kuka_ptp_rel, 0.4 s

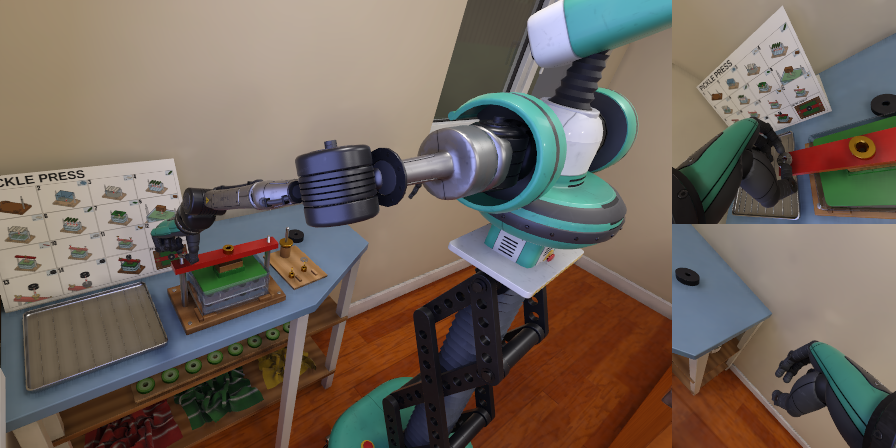R joints 81 65 -112 115 -145 43 -113, 446 -218 154, -1 0 -100, 98 18 0, 18, tips 15 30 125, 24 63 125, 6 63 126, -10 40 66, -21 39 60. L joints 82 87 -111 84 77 -26 23, 440 575 162, -1 1 -100, -97 -26 1, 9, tips 18 -29 107, 18 -62 107, 6 -44 64, -10 -42 58, -22 -41 53. Torso joints 426. Base. Camera -253 808 718, 60 -61 -52, -63 -76 15

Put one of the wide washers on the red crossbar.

R: PTP_REL {A1 0.00, A2 0.05, A3 0.00, A4 0.07, A5 -0.05, A6 0.02, A7 0.02}
R: GRIP(17.9)
L: PTP_REL {A1 -0.23, A2 0.26, A3 -0.05, A4 0.25, A5 -0.24, A6 0.29, A7 0.19}
L: GRIP(0.0)
